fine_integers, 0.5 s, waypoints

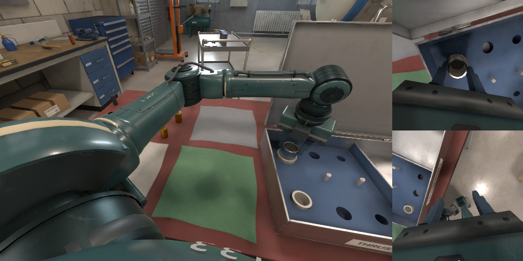R 358 -257 170, 17 -6 -98, -35 -94 -1, 68. L 527 78 74, 17 3 -98, 8 -100 -1, 44. Base. Head 43 40. Camera 91 58 415, 56 52 -64, 68 -73 0
35849,-25727,16966,30540,-5555,2774,6790,52700,7804,7434,-31081,-1234,-2694,4392,0,0,0,7514,6988

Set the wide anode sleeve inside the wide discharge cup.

35824,-25740,16964,30540,-5557,2775,6789,52661,7862,6100,-31080,-1241,-2708,4058,-7,6,-2,7504,6989
